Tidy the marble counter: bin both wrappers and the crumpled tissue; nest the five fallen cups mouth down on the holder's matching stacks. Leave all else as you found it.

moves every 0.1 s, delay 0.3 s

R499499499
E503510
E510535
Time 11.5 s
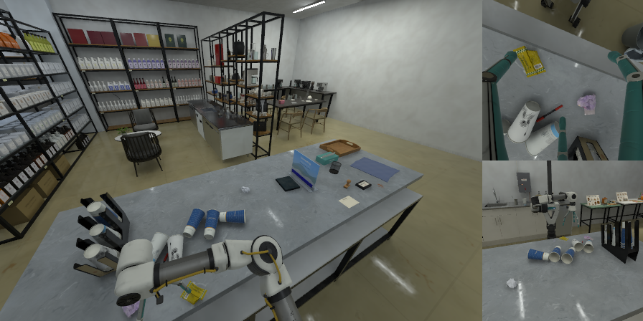C531 R426689313500600500405500470175t500404700i583548700m417548700e517629321 E483531

E518568
E526596
E529607
E527597
E518568
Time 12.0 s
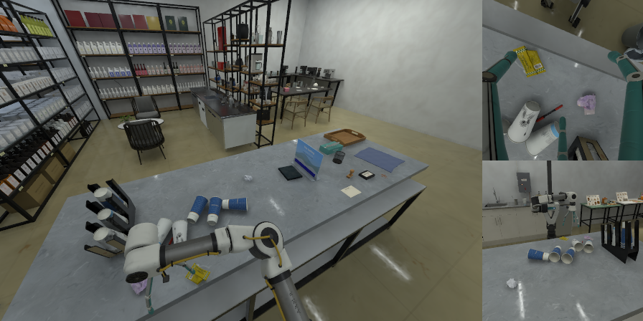C537 R428687316500600500404500473175t500404700i583548700m417548700e519627321 E484537

hold
hold
hold
hold
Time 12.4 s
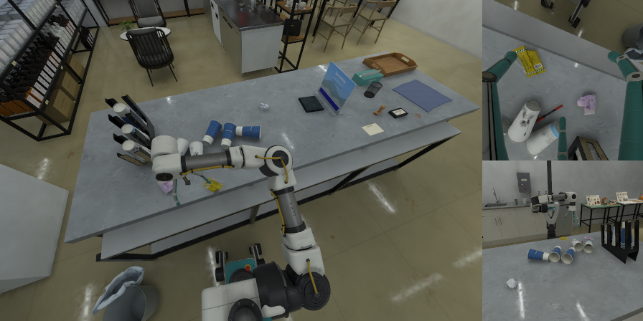C559 R438680327500600500402500483175t500404700i583548700m417548700e529620323 E490558

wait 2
R509507506500502500500t500501500i499499500m501499500
R519515514500505500500t500507500i494497500m506497500
R532526525500508500500t500512500i490494500m510494500
R539531531500510500500t500511500i490495500m510495500
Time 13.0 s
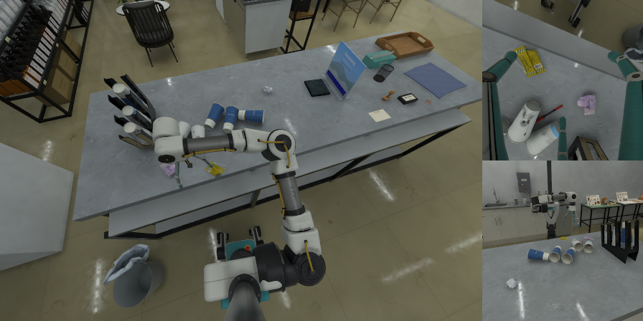C564 R440679330500600500401500485175t500404700i583548700m417548700e530619324 E491563

R539531531500510500500t500511500i491495500m509495500e536518510
R535527527500509499500t500511500i491495500m509495500e531515507
R525519519501507499500t500511500i491494500m509494500e522509504
R516513512501505499500t500511500i491494500m509494500
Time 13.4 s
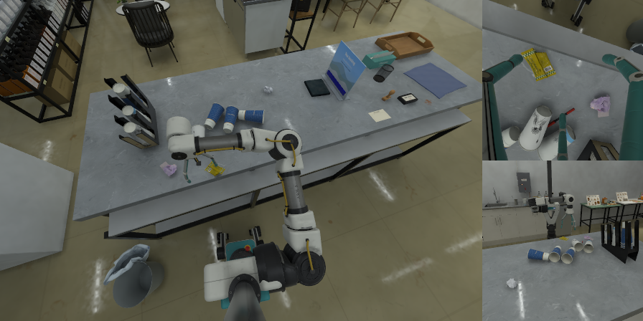C564 R448686337500600500400500492156t500416700i573542700m427542700e540623327 E491563

R508507506t500511500i491494500m509494500
Rt500511500i490495500m510495500
R500500499500500500500t500511500i490495500m510495500
Rt500511500i490495500m510495500
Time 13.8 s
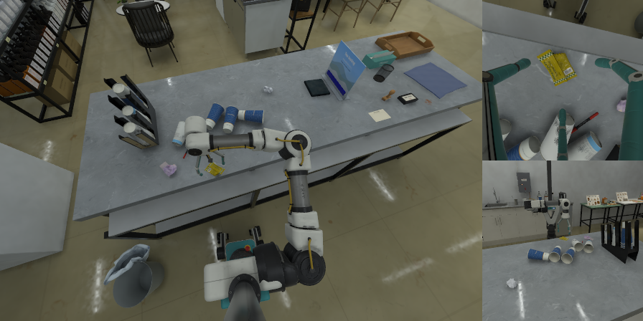C564 R458694345500600500400500501128t500430700i562535700m438535700e548627329 E491563

Rt500511500i490494500m510494500
Rt500512500i490494500m510494500
Rt500512500i490494500m510494500
R498498498t500512500i490494500m510494500
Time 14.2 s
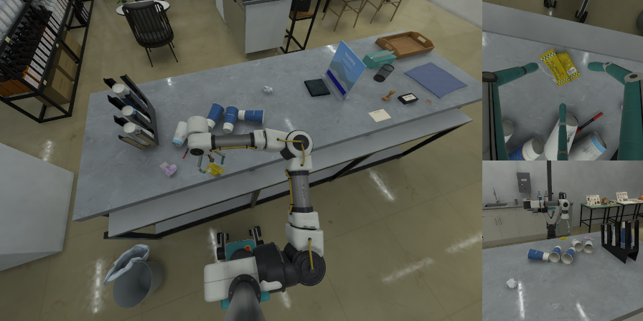C564 R459695345500600500400500502099t500445700i549528700m451528700e549627329 E491563

Rt500512500i490494500m510494500
R498498498t500505500i489494500m511494500
R499498498t500506500i495497500m505497500
Rt500502500i499499500m501499500
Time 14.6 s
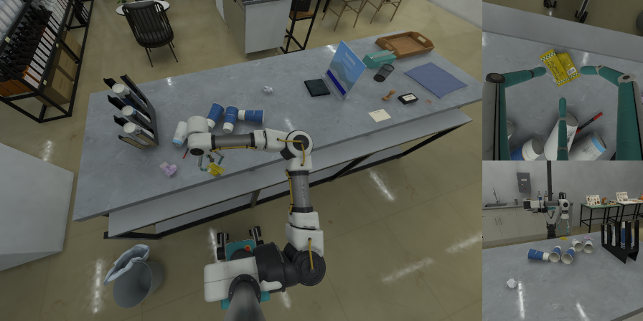C564 R459695345500600500400500502073t500459700i538522700m462522700e549627329 E491563

Rt500509498i492495498m508495498
Rt500501500i498499500m502499500
R501506498t500505499i493496499m507496499
R506519496t500497501i502502501m498502501
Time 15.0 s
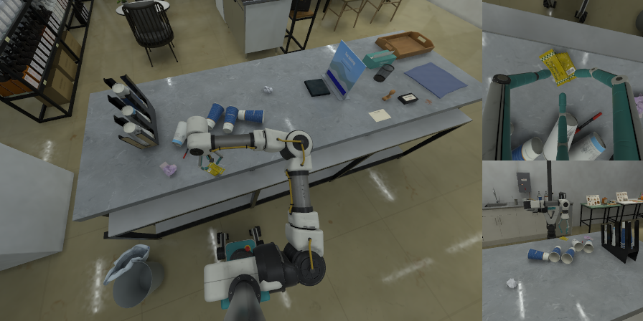C564 R459695345500600500400500502050t500469700i527516700m473516700e549627328 E491563

R508532495i502501500m498501500
R507539496
R503536498
R500530498e503514503
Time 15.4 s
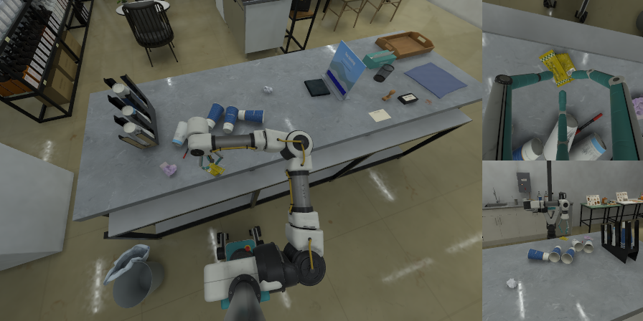C564 R460697345500600500400500502039t500474699i522513699m478513699e550628329 E491563

R499519499t500506500i496498500m504498500
hold
Rt500506500i496498500m504498500
Rt500506500i496498500m504498500
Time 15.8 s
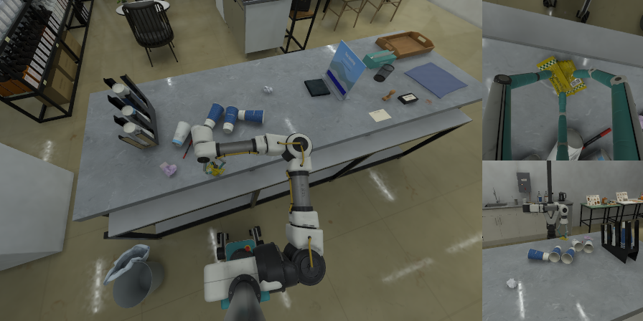C564 R461709344500600500400500502045t500471700i525514699m475514699e552635330 E491563

Rt500506500i496498500m504498500
Rt500506500i496498500m504498500
Rt500506500i496498500m504498500
Rt500506500i496498500m504497500
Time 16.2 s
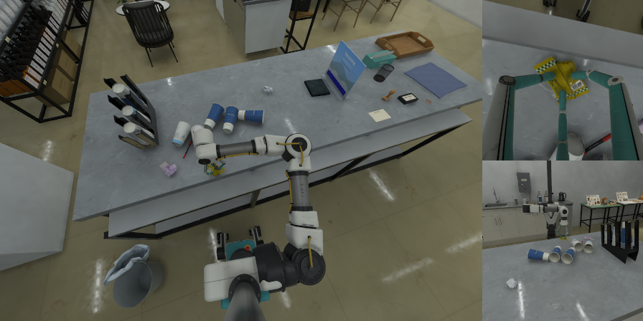C564 R461712344500600500400500502033t500479700i521512699m479512699e552636331 E491563

Rt500506500i496497500m504497500
Rt500506500i496497500m504497500
Rt500506500i496497500m504497500
Rt500507499i495497500m505497500
